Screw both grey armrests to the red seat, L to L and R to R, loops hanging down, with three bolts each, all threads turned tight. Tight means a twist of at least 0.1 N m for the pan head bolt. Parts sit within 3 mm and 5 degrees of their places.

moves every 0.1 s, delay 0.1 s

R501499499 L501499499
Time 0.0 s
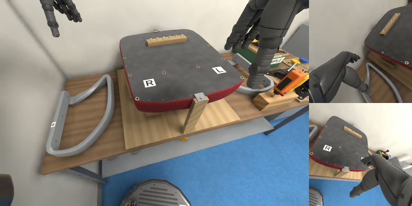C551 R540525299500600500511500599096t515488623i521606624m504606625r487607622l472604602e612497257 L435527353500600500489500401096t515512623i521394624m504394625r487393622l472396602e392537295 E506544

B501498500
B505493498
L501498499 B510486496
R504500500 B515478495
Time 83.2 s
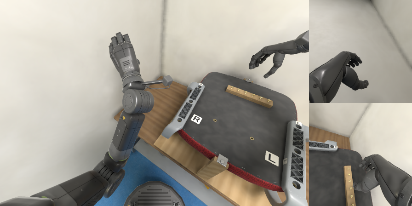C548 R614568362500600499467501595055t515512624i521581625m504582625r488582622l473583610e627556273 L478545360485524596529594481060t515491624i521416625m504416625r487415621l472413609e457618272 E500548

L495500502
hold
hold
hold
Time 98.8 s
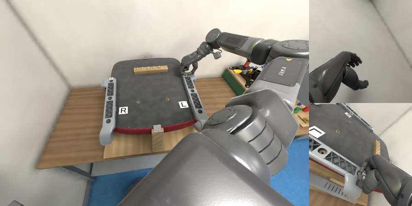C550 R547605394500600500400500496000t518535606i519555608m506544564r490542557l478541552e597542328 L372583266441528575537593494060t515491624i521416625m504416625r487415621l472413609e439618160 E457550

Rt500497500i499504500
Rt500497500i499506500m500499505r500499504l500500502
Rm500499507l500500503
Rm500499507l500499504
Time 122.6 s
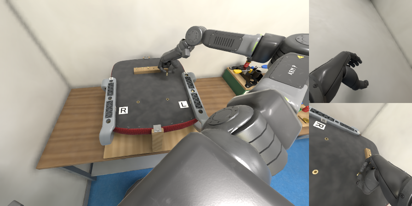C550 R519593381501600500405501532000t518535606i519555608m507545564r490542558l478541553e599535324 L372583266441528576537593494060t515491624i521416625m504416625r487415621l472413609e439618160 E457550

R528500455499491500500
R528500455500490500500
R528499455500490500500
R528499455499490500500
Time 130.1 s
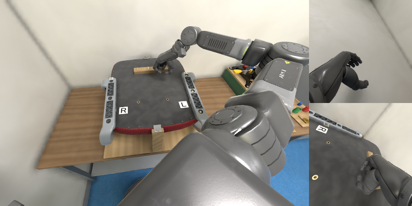C550 R511594384500600497405501531006t518532606i518562608m506543574r490540566l478539559e594547332 L373583266441529575537593494060t515491624i521416625m504416625r487415621l472413609e439618160 E457550

R467498541502508499500
R468499540502507499500
R471502536502506500500
R476506531502505500500
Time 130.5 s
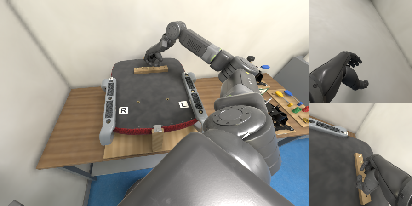C550 R498594402500600498409501542006t518532606i518562608m506543574r490540566l478539559e574563343 L373583266441529575537593494060t515491624i521416625m504416625r487415621l472413609e439618160 E457550

R485510519502503499500
R495510506
R500506500
R501501499501500500500
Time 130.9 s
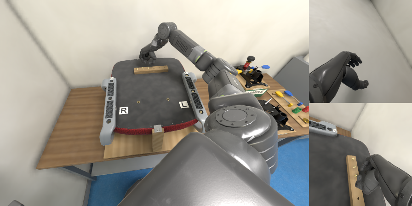C550 R491598410500600499412500547006t518532606i518562608m506543574r490540566l478539559e564567346 L373583266441529575537593494060t515491624i521416625m504416625r487415621l472413609e439618160 E457550

hold
hold
hold
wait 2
R500498498
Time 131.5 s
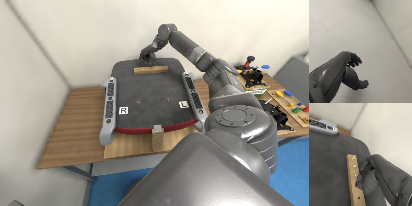C550 R491598410500600500412500547006t518532606i518562608m506543574r490540566l478539559e565567346 L373583266441529575537593494060t515491624i521416625m504416625r487415621l472413609e439618160 E457550

hold
hold
hold
R499503499
R499507499
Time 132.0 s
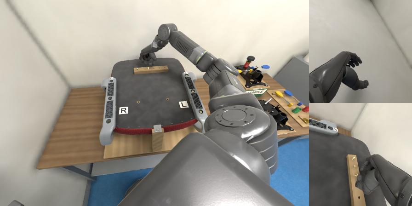C550 R491598410500600500412500547006t518532606i518562608m506543574r490540566l478539559e565567346 L373583266441529575537593494060t515491624i521416625m504416625r487415621l472413609e439618160 E457550

R499508498
R499507499
R499506499
R499506499
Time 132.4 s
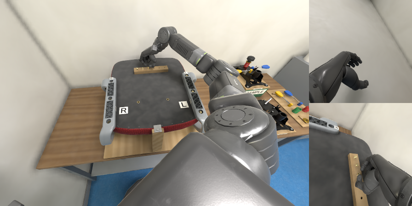C550 R491601410500600500412500547006t518532606i518562608m506543574r490540566l478539559e565568345 L373583266441529575537593494060t515491624i521416625m504416625r487415621l472413609e439618160 E457550

hold
hold
hold
Rt500505500i501495500
hold
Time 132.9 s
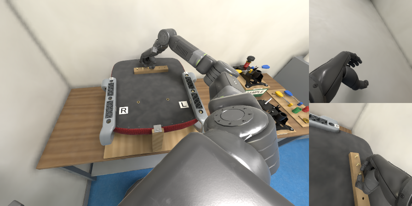C550 R491603410500600500412500547006t518532606i518562608m506543574r490540566l478539559e565569345 L373583266441529575537593494060t515491624i521416625m504416625r487415621l472413609e439618160 E457550

Ri501495500
Ri501495500
Rt500498499i500499499
Rt500500498i500497498m500500498r500500498l500500499
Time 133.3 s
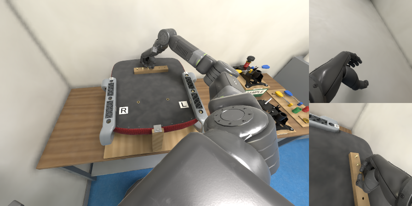C550 R491603410500600500412500547000t518536607i519557609m506543574r490540566l478539559e565569345 L373583266441529575537593494060t515491624i521416625m504416625r487415621l472413609e439618160 E457550

Rt500502498m500500497r500500497l501500497
Rt500503499i500496499m500500497
Rm500500497r500500497
Ri501496498m500500497r500500497l500500498
